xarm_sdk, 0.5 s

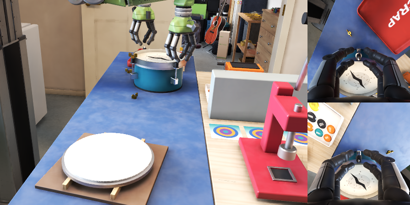R 648 -115 154, 0 1 -100, -81 -58 0, 22, tips 18 -19 147, 18 19 147, -18 19 147, -18 -19 146. L 483 114 154, 0 0 -100, 81 58 0, 22, tips 19 19 147, 18 -19 147, -18 -19 147, -18 19 146. Base. Camera 630 -1253 459, -6 92 -40, 100 8 4
right.set_servo_cartesian([647.5, -114.9, 154.2, -179.8, 0.2, -54.5])
right.set_gripper_position(148)
right.move_thumb(18.4, -18.9, 146.6)
right.move_index(18.4, 19.0, 146.8)
right.move_middle(-18.4, 19.3, 146.7)
right.move_ring(-18.4, -19.4, 146.4)
left.set_servo_cartesian([482.7, 114.0, 154.3, -180.0, -0.3, 125.5])
left.set_gripper_position(148)
left.move_thumb(18.5, 19.1, 146.5)
left.move_index(18.4, -18.8, 146.6)
left.move_middle(-18.4, -19.3, 146.5)
left.move_ring(-18.4, 19.3, 146.4)
base.move(0.0, 0.0, 0.0)

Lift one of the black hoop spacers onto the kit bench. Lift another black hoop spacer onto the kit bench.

right.set_servo_cartesian([647.8, -115.8, 129.4, -179.9, -0.2, -54.5])
right.set_gripper_position(103)
right.move_thumb(18.4, -14.9, 146.6)
right.move_index(18.4, 14.5, 146.8)
right.move_middle(-18.4, 15.3, 146.7)
right.move_ring(-18.4, -15.9, 146.4)
left.set_servo_cartesian([481.5, 113.9, 129.4, -180.0, -0.2, 125.5])
left.set_gripper_position(105)
left.move_thumb(18.5, 15.1, 146.5)
left.move_index(18.4, -14.8, 146.6)
left.move_middle(-18.4, -15.3, 146.5)
left.move_ring(-18.4, 16.3, 146.4)
base.move(0.0, -0.1, 0.0)
